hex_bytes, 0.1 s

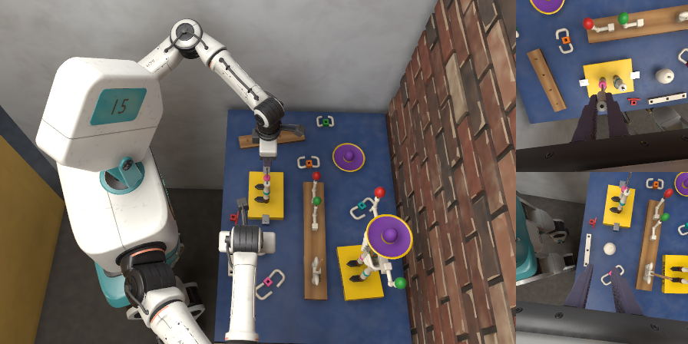R -12 1176 365, 1 97 26, 100 0 -2, 34. L 43 1246 655, 1 100 0, -2 0 -100, 16. Base. Camera 1474, 1 90 44, 100 -1 0

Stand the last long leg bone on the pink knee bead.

800800800800800800BB47FE81081A7FF7E4802FFF800800800
